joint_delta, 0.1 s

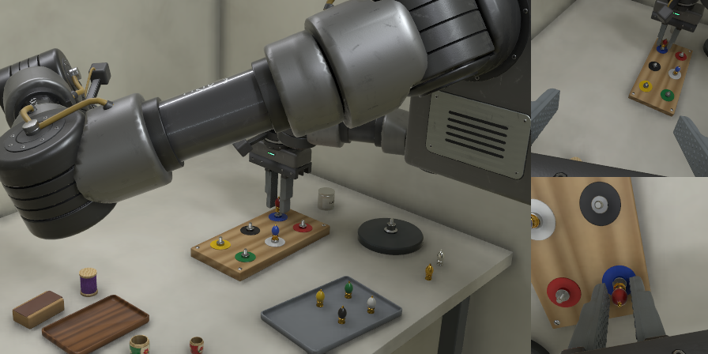R joints 32 -6 -23 64 49 -99 65, 580 -150 47, 0 0 -100, 100 -2 0, 21. L joints 56 49 -60 94 -50 8 -133, 590 199 242, 28 -74 -61, -96 -27 -11, 110. Torso joints 845. Base. Camera -351 988 771, 59 -69 -42, -75 -66 3

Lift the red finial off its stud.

R500500502499497501497479 L500500500500500500500500 B500500500
